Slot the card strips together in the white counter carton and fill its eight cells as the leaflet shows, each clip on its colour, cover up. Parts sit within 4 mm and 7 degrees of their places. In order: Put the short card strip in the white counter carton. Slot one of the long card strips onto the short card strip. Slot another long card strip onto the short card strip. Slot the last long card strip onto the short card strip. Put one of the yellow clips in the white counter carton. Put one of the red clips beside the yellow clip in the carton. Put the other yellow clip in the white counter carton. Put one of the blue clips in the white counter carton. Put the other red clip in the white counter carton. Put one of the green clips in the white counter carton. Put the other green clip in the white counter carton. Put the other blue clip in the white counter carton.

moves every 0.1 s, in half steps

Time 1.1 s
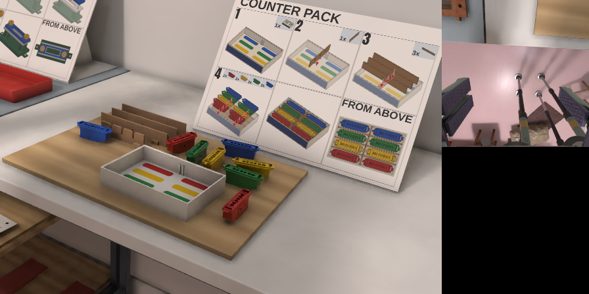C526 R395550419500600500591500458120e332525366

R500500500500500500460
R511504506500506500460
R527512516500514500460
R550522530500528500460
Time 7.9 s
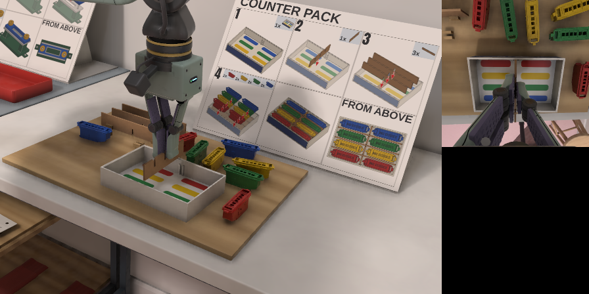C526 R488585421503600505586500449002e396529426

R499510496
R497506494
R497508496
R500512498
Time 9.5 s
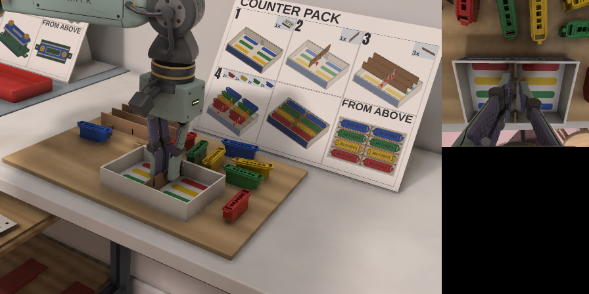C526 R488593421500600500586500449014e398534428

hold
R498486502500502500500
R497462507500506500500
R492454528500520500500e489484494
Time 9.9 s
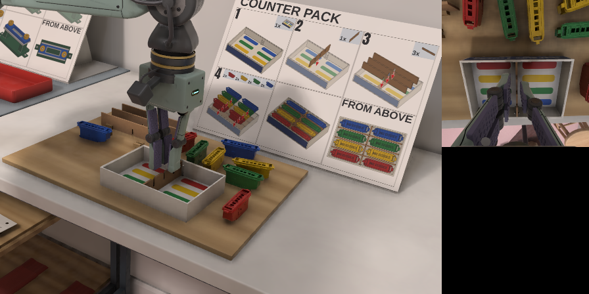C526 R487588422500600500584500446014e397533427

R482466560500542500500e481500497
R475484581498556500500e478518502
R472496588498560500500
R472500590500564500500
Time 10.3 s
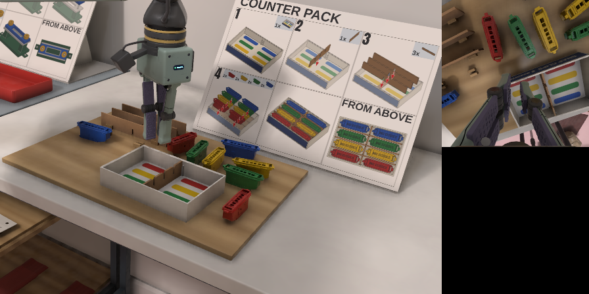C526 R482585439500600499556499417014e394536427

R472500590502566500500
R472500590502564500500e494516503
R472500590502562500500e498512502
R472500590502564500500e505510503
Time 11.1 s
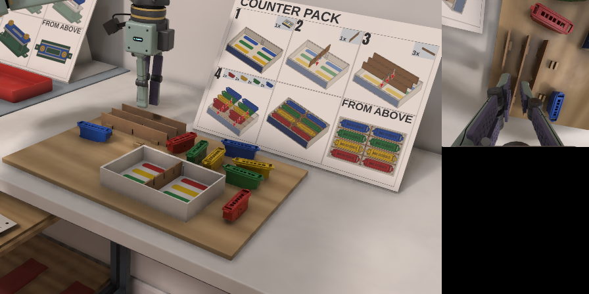C526 R471585477500600499467499405014e396543429

R482520562502544500500e515506504
R490522538504526499500
R496510515504512499500
hold
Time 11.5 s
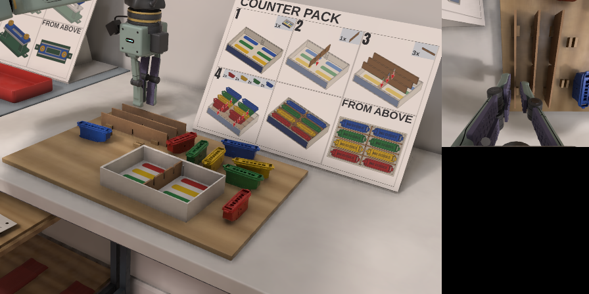C526 R468588483500600500452500413014e398545430

R500500500
hold
R500504500
R502508500
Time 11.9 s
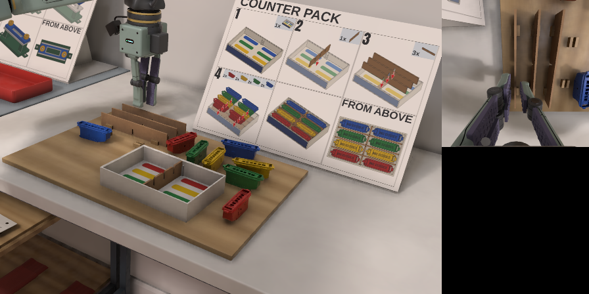C526 R468589483500600500452500412014e397545430

R502518500
R502530500
R500530500
hold
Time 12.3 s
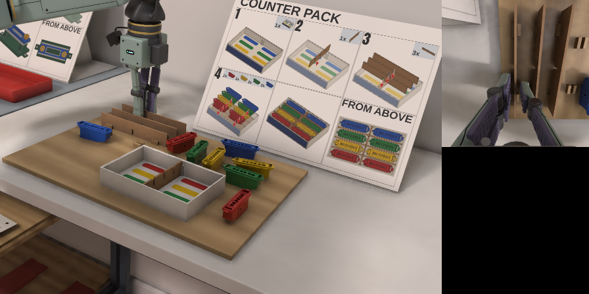C526 R469594483500600500452500412014e397548430

R500504500
hold
hold
R500500500500500500486
hold
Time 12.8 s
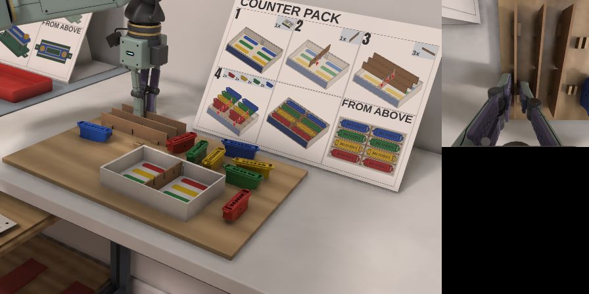C526 R469594483500600500452500412010e397548430

hold
hold
hold
hold
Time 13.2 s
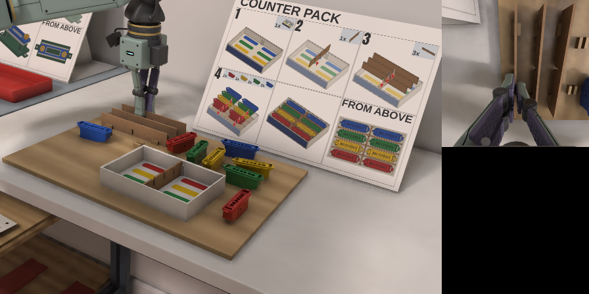C526 R469594483500600500452500412002e397548430

hold
hold
R500484500
R500456500
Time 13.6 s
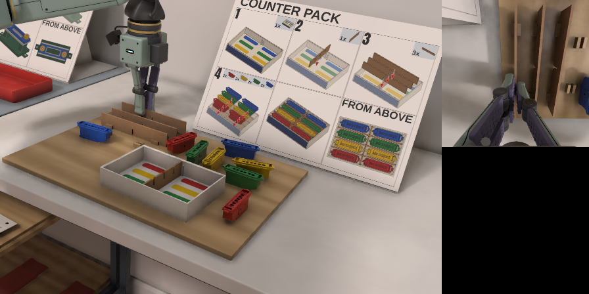C526 R469592483500600500452500412002e397548430

R507438479
R517442441e491466493
R525458409500502502500e480454487
R532482387e477456486
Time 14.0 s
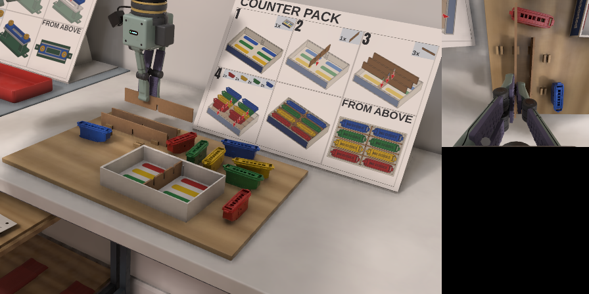C526 R473581469500600502451501413002e395540429

R533498381496502499500e482476491
R535502379495502497500e485492494
R534500377495502495500e491496497
R535500379495502495500e500500500
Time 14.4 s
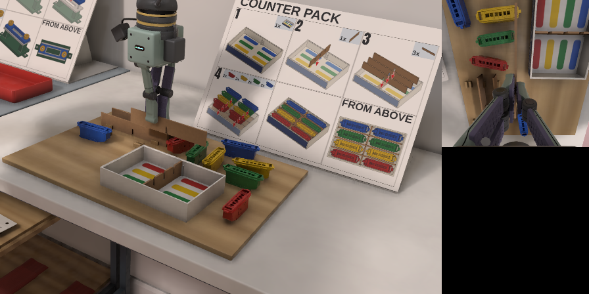C526 R480581443502600500450501413002e391536427

R531508392495502495500e506500501
R525520417496502499500e507504503
R516520447e511506504
R508512476e505506503
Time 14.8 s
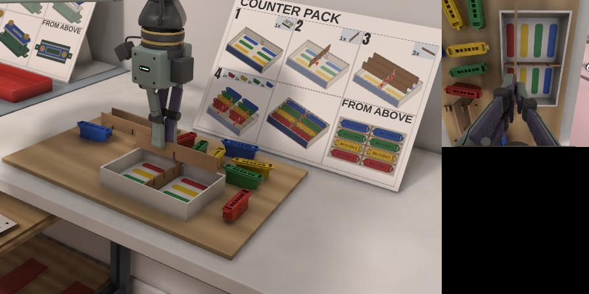C526 R484584428503600498449500414002e393536427

Re500500500
hold
hold
R498506500
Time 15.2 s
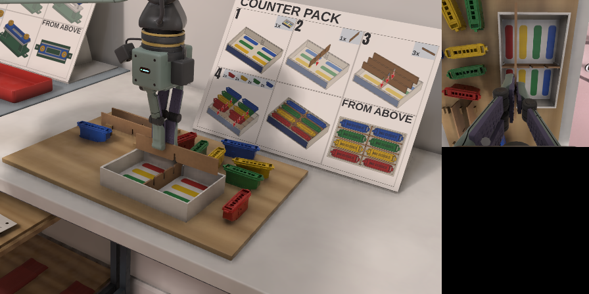C526 R484585428503600498449500414002e393536427

R498510500
R496510501
R494506503
R496508503
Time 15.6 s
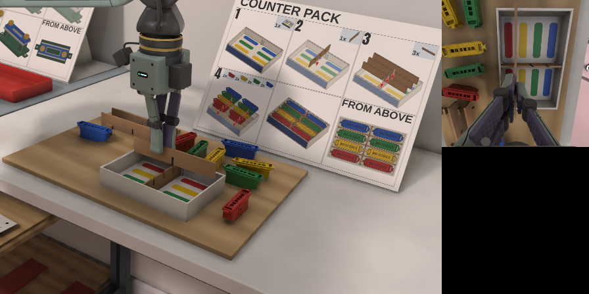C526 R483586428503600498449500414002e392537427

R498512500
R502518498502500502500
R502522498503500504500
R504522499503500506500
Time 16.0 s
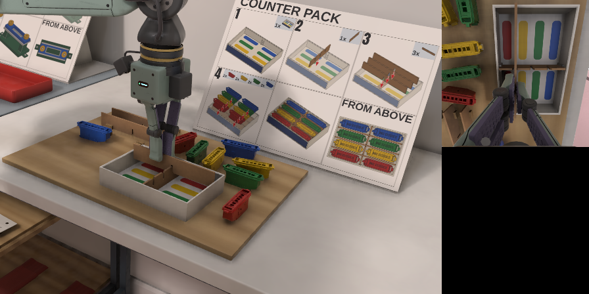C526 R484590428501600499449500414002e393539428

R502520500
R502514500
R500510500
hold
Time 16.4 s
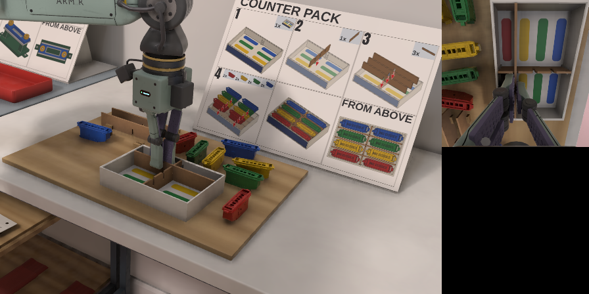C526 R484593428500600500449500414002e394540428

R500502500
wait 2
R500500500500500500510
R500500500500500500508
hold
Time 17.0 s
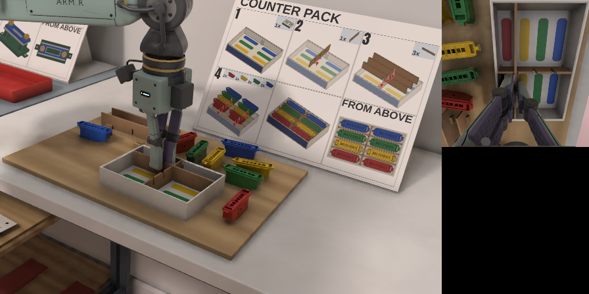C526 R484593428500600500449500414009e394540428

hold
hold
hold
R499486504
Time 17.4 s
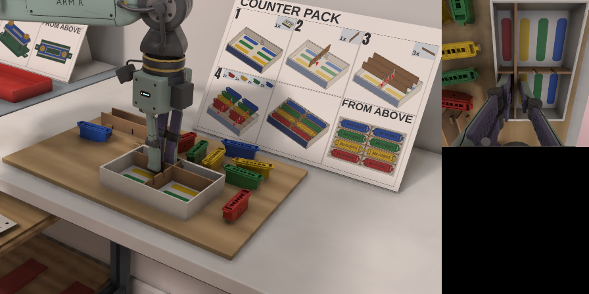C526 R484593428500600500449500414014e394540428

R494460513e499478494
R483452543e489476492
R465468585500498500500e479492493
R454488615e475508496
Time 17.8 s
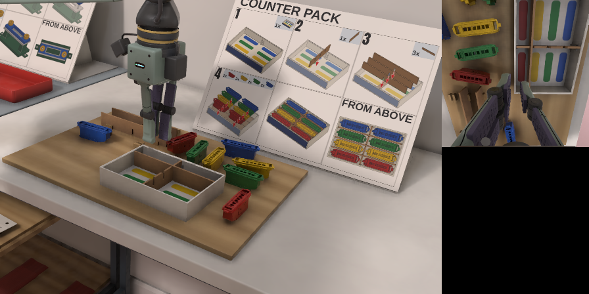C526 R479585441500600500450500414014e391537427

R452498624500498500500e479512497
R450500626e490510500
R450502626502498502500e500508502
R455510609502496502500e505510503
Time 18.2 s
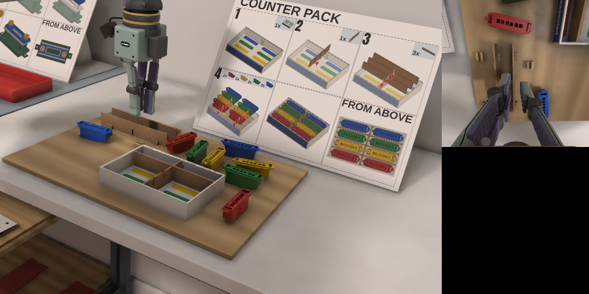C526 R469585467500600499451499413014e389539427

R464520587e507514505
R479520554e505512503
R492512526502500500500
hold
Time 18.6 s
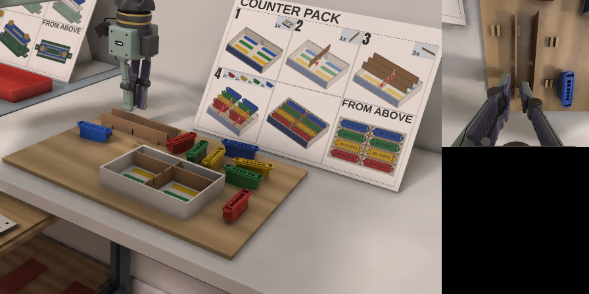C526 R465588477500600499452499412014e390541428

hold
hold
R500504498
R500510498
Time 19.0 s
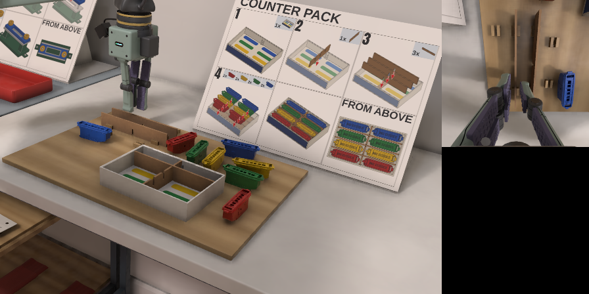C526 R465589476500600500452500412014e390542428

R500524500
R500534500
R500526500
hold
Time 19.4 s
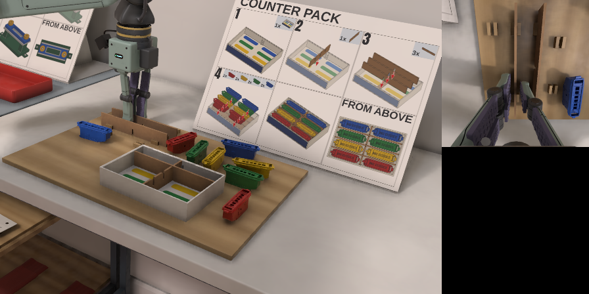C526 R465594476500600500452500412014e389545428

hold
R502500500500500500486
hold
R500500500
hold
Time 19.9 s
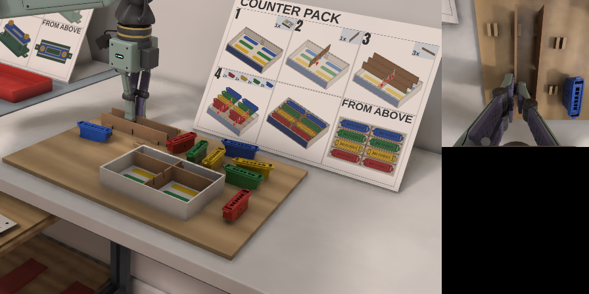C526 R465594476500600500452500412003e389545428

hold
hold
hold
hold
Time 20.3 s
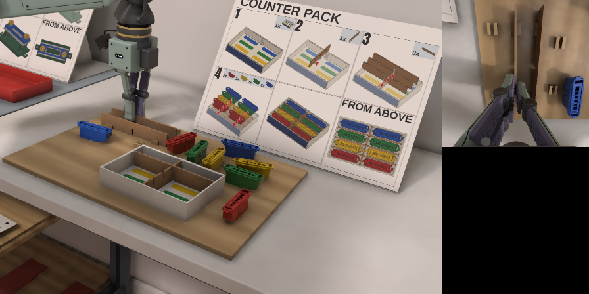C526 R465594476500600500452500412002e389545428

R500494500
R500472500
R503446493e505468495
R512438462e499462492
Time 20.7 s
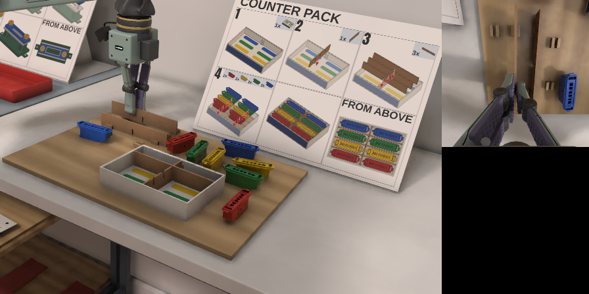C526 R465588476500600500452500412002e390542428

R522448425500502500500e488470490
R530470398e484478490
R533490383498502500500e489488494
R537500378496502499500e491492495
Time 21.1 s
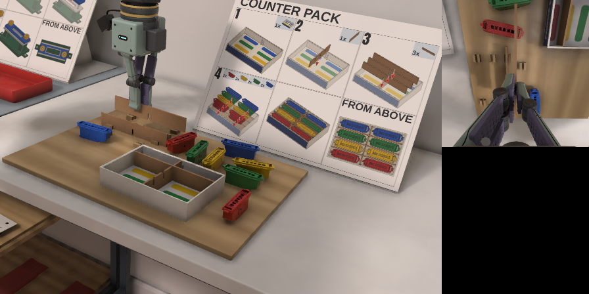C526 R471581456500600501451501413002e387536426

R537502380495502497500e498496498
R537500378495502495500e502496500
R535504383495502495500e506498501
R529512404495502497500e513500504
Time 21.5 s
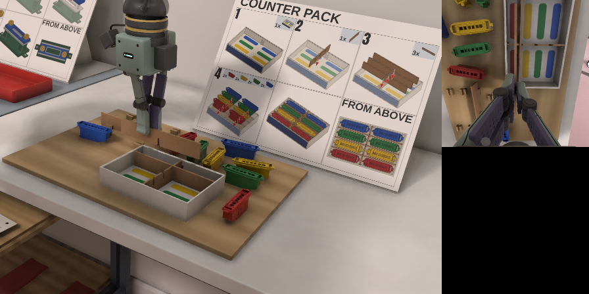C526 R478581431503600499450501414002e387535425

R519520432
R510516464
hold
hold
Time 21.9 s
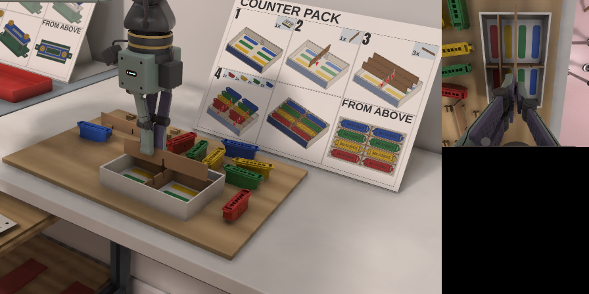C526 R480584422503600498449500414002e389536426

hold
R502508500
R502514500
R498512502
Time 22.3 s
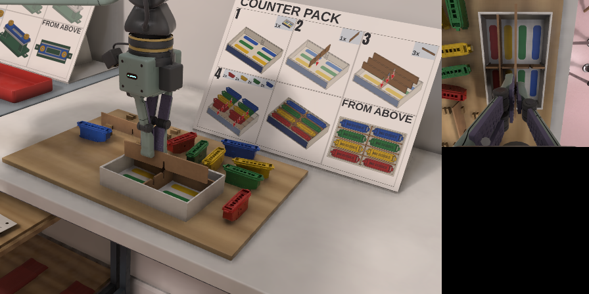C526 R481586422503600498449500414002e389537426

R494506503
R494506503
R498512500
R502518500502500502500
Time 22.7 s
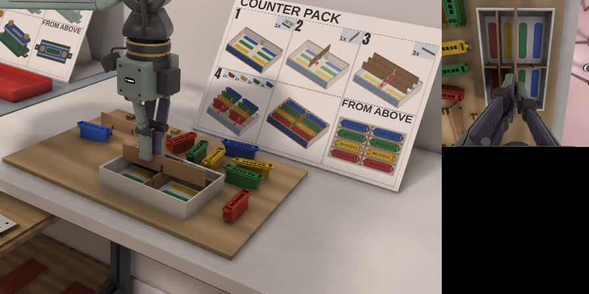C526 R480588423503600498449500414002e388538427

R504520499503500506500
R502522498503500506500
R502520498503500504500e508496501
R500514500
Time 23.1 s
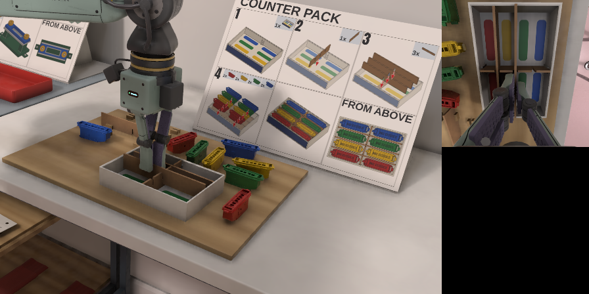C526 R480592422500600500449500414002e390538427

R500510500
hold
hold
R500502500500500500510
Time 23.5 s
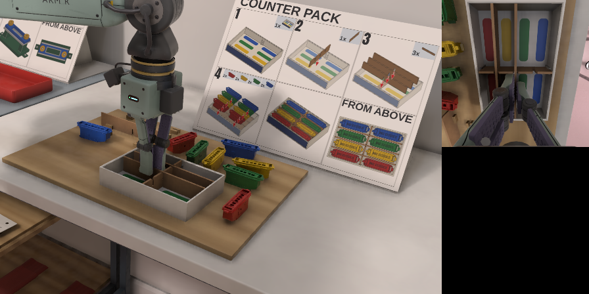C526 R480593422500600500449500414002e390538427

R500502500500500500508
hold
hold
R500494502
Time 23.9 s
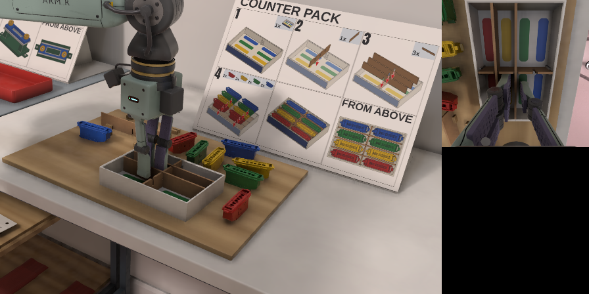C526 R480594422500600500449500414014e390538427

R497472509
R490454524500498500500
R474460561
R459478598e468500491
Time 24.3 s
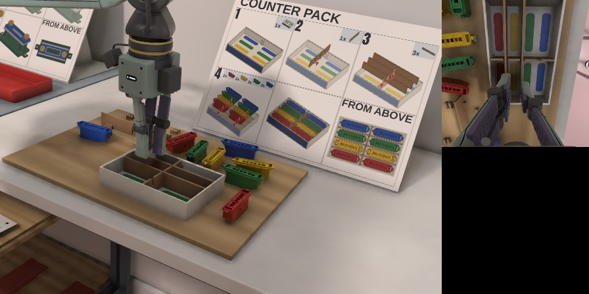C526 R478586429500600500450500413014e388536426

R450494616500498500500e468506491
R449500620e475510494
R447502622e486512498
R451502618500498502500e492510499
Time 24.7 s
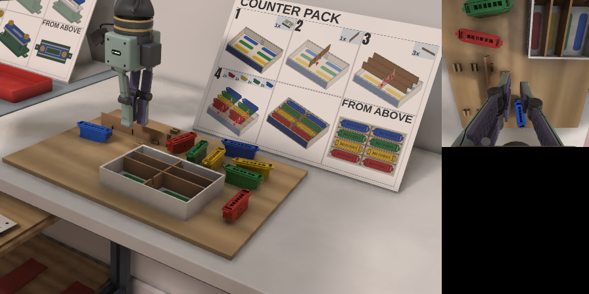C526 R467585454500600499451500413014e383538425

R459514596e501516504
R471522572e503514504
R486518539
R496506513
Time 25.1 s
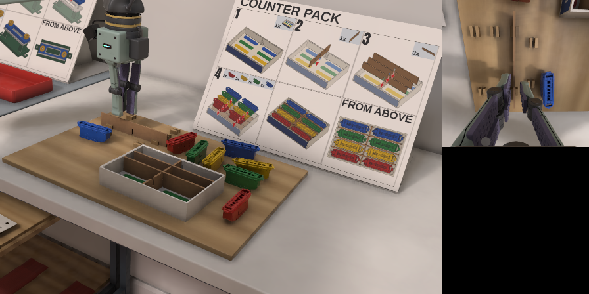C526 R461589469500600499452499412014e383541426

R500500500502500500500
hold
hold
R502504498
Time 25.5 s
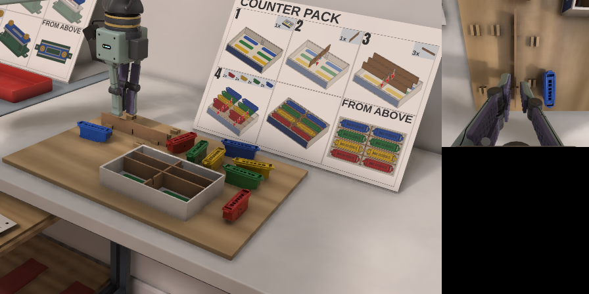C526 R461589469500600500452500412014e383541426

R502512498
R502524500
R500534500
R500524500
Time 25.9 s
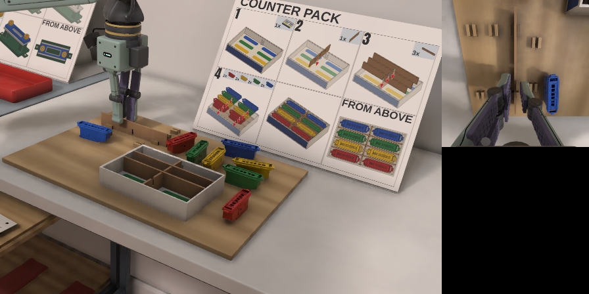C526 R461593469500600500452500412014e383544426

hold
hold
R500500500500500500486
hold
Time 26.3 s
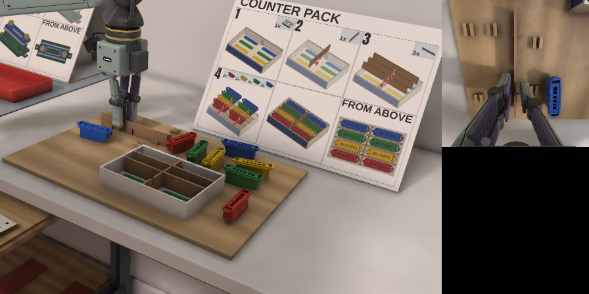C526 R461594469500600500452500412011e382544426

hold
hold
R500496500
R500474500
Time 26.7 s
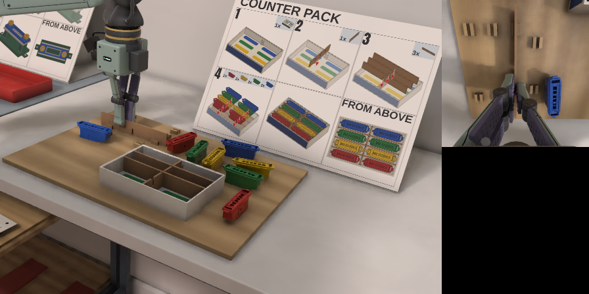C526 R461593469500600500452500412002e382544426

R503448493e503472495
R512438464e501462492
R523446429e496466490
R530470402e492478491
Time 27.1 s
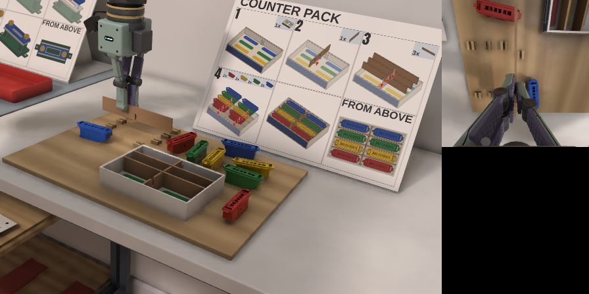C526 R464582459500600501452500412002e382538425

R534490389498502500500e495486495
R536500385498502498500e500492498
R537500382495502497500e502494500
R537500382495502495500e506496501
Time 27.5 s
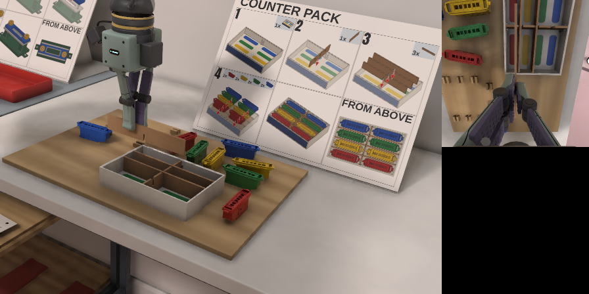C526 R472581435501600500450501413002e382535424

R536504387495502495500e515496504
R531514406e517498505
R521520434
R511514468
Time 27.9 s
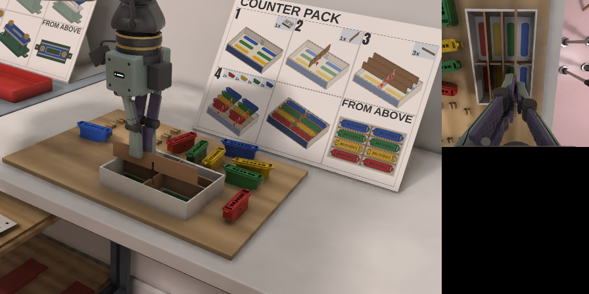C526 R477584417503600498450500414002e386534425

R504506489
hold
R500500500
R500500500
R500506500
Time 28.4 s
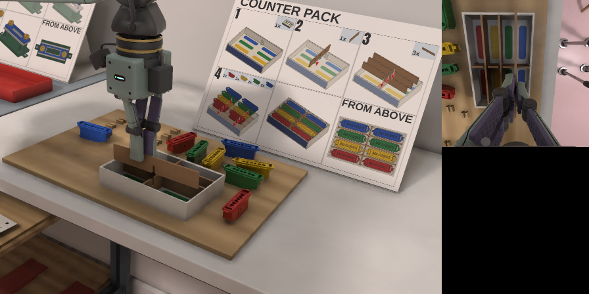C526 R477585417503600498450500414002e386534425

R498512500
R496510503
R495506505
R496508503
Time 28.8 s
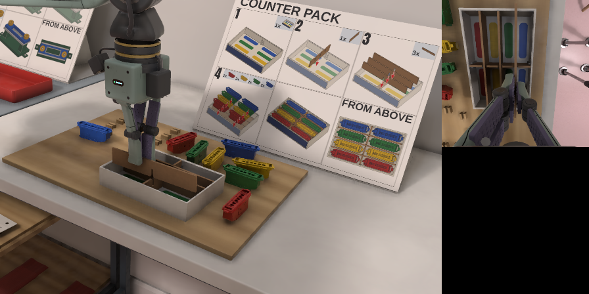C526 R477586417503600498450500414002e385536425

R498512500
R500518500502500502500
R502520500503500504500
R502522498503500506500
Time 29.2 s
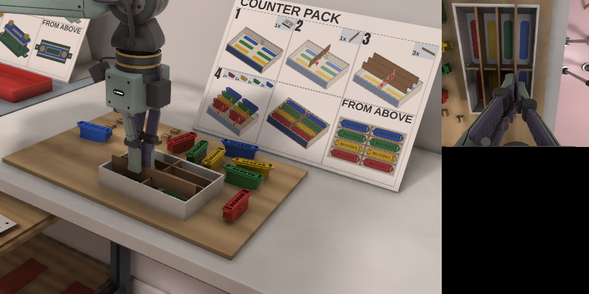C526 R477590417501600499450500413002e386537426

R502520498
R502516500e506498501
R502510500
R500504500
